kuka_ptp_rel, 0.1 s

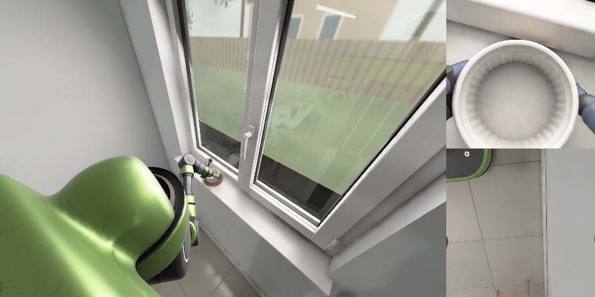R joints 0 -1 76 0 -115 0, 364 -220 803, 0 0 -100, 100 0 0, 126, tips 0 -75 146, 12 74 147, -12 74 147. L joints 54 19 88 55 -105 49, 523 576 1068, 60 11 -79, 18 -98 0, 76, tips 0 45 145, 12 -46 147, -12 -50 147. Torso joints 784. Head 45 38. Camera 95 63 1803, 56 56 -61, 70 -71 0

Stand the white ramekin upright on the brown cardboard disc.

L: PTP_REL {A1 0.00, A2 -0.11, A3 -0.24, A4 -0.08, A5 0.20, A6 -0.30}
L: GRIP(61.0)
